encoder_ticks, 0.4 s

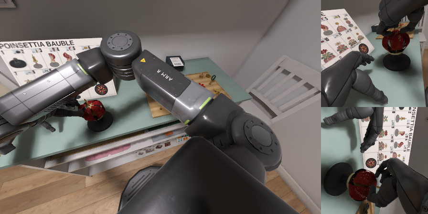R joints 105 -4 -102 86 60 -116 70, 487 -10 939, -4 -69 -72, 100 -4 -1, 12, tips 17 27 107, 18 65 108, 7 44 68, -10 41 61, -21 40 55. L joints 67 21 -43 51 105 -86 -48, 563 86 861, -37 -39 -84, -31 91 -29, 96, tips 15 12 123, 21 -106 124, 4 -106 125, -13 -107 122, -28 -104 102. Torso joints 229. Base. Head -43 49. Camera 101 -51 1308, 40 -44 -80, -67 -74 7
3240,2000,890,3032,2726,733,2849,12,17,27,107,18,65,108,7,44,68,-10,41,61,-21,40,55,2807,2284,1562,2628,3247,1069,1500,96,15,12,123,21,-106,124,4,-106,125,-13,-107,122,-28,-104,102,229,0,0,2048,1564,2605

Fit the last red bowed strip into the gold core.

3235,1999,884,3035,2718,734,2858,9,17,28,106,19,62,107,7,44,69,-10,40,62,-21,40,55,2807,2284,1562,2628,3247,1069,1500,96,15,12,123,21,-106,124,4,-106,125,-13,-107,122,-28,-104,102,229,0,0,2048,1565,2605
